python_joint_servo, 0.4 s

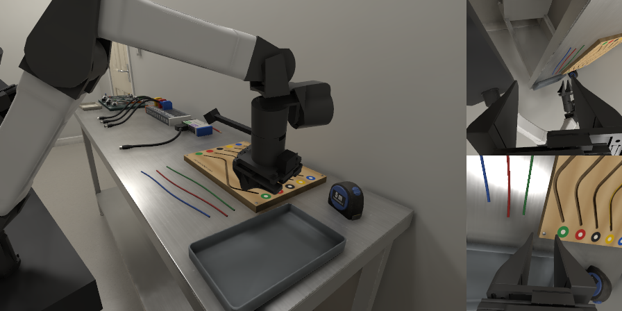R joints -35 37 69 68 75 57, 459 -486 73, 24 15 -96, 97 -5 24, 30. L joints 63 -30 141 18 91 -25, 216 39 115, 37 -69 -62, 92 18 35, 75. Camera 93 -775 319, 69 62 -38, 68 -74 2
right.servo_j([-0.619, 0.642, 1.202, 1.180, 1.307, 1.000])
right.gripper.move(0.030)
left.servo_j([1.104, -0.531, 2.462, 0.308, 1.591, -0.439])
left.gripper.move(0.075)

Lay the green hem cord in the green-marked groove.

right.servo_j([-0.655, 0.733, 1.195, 1.343, 1.233, 1.143])
